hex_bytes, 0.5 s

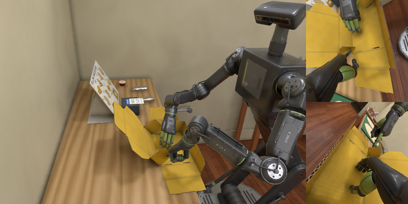R 93 748 963, -21 98 -3, 3 -2 -100, 56, tips 13 12 124, 21 84 125, 4 82 125, -12 84 121, -27 85 109. L 140 691 719, 9 93 -36, 64 -33 -70, 0, tips 32 -81 91, 27 -146 94, 5 -40 64, -10 -38 58, -21 -37 54. Base. Camera 1565, 1 47 88, 100 -2 0

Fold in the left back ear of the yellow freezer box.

8008008008008008005488107FD7FF8037F380980080080080080080080080080072187889E87572E92AFFF8008008007FD80980C8008008008008008008008008008007FE7FD
